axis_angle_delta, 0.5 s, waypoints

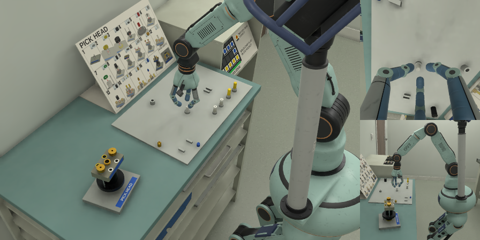R 439 88 70, 0 1 -100, 100 -3 0, 29, tips 0 -23 146, 20 11 147, -19 11 146. Base. Camera -285 889 1041, 49 -52 -70, -72 -69 1

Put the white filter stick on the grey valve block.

position: 0.2 -1.1 -1.1; rotation: 0.03 -0.12 0.99 0.7; gripper: 2.9; thumb: 0.0 0.0 0.1; index: 0.0 0.0 0.0; middle: 0.0 0.0 0.0
base: 0.0 0.0 0.0
